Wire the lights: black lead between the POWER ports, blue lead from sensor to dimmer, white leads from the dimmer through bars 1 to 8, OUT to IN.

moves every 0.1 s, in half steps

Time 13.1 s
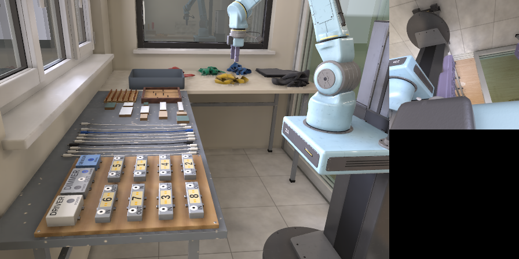C522 R544554588500600500490500600072e596459543

hold
R500506500
R500518500e500518500
R500534500e501536498
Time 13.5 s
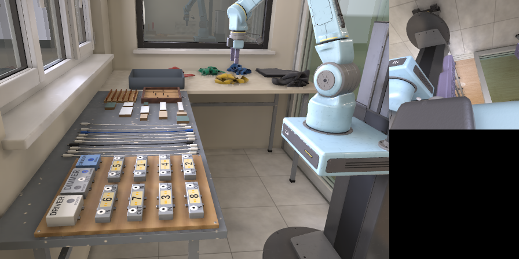C522 R544556588500600500490500600072e595460543

R500546500e500544500
R500552500e497544503
R500546500e499542502
R500542500e500542500
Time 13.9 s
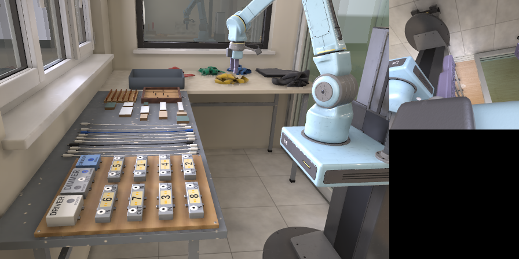C522 R544567588500600500490500600072e595470543

R500534500e503540499
R500524500e504536495
R500510500
hold
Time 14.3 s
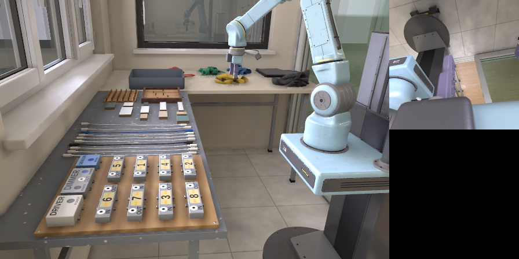C522 R544571588500600500490500600072e596477542

hold
hold
hold
R490508487500500496478
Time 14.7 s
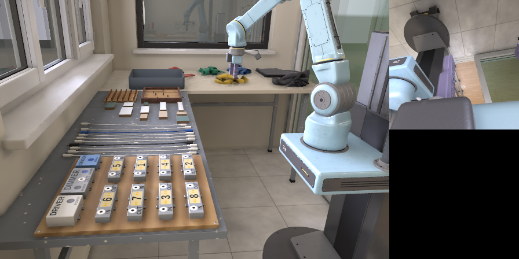C522 R544572587500600500490500600072e596477543

R478516469500500489500
R462526447501500481500
R448536428503498473500
R438542415504498469500
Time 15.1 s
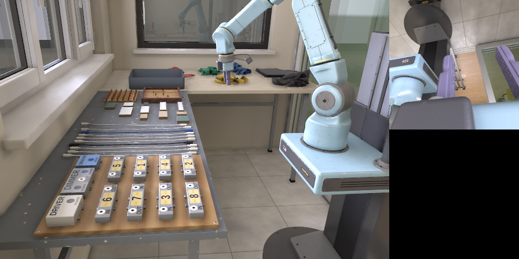C522 R535578574517599502489500599050e586480542

R434546409505498467500
R437544408503500467500
R435546407503500467500
R436544410502498468500
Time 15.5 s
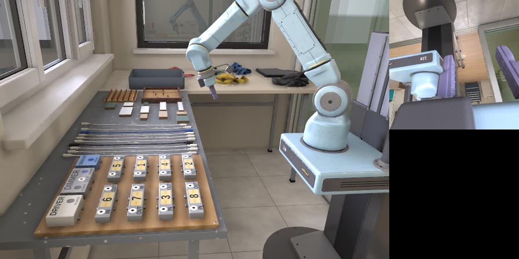C522 R520588554541591505489500599050e565489539

R436544410502498468500
R434544409503498467500
R434544409503498467500
R434544409502500468500
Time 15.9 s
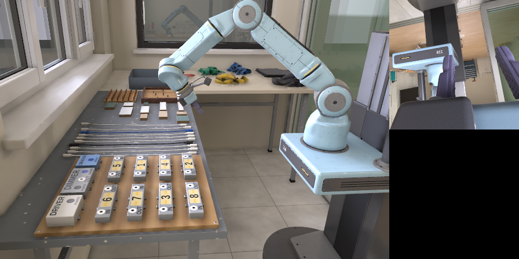C522 R506597534562578508488500599050e543507531

R439544413504500469500
R450548427503500473500
R464552446501500481500
R479544472500500489500
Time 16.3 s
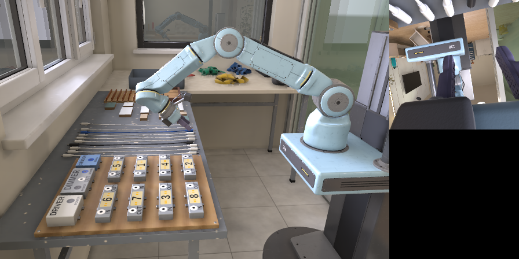C522 R496608520574566510487500599050e527528520

R491530490
R498516499
hold
hold
hold
